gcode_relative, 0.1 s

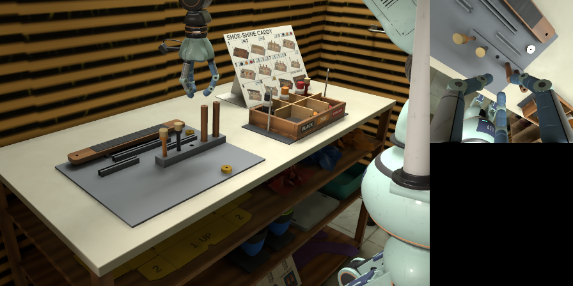R 495 238 194, 0 -1 -100, 17 -99 1, 35, tips 0 -26 146, 22 13 146, -22 13 146. Base. Camera -284 945 527, 64 -64 -43, -70 -71 2

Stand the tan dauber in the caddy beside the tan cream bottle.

G91 G1 X0.4 Y22.5 Z-1.0 A0.1 B-0.1 C1.9 S34.4
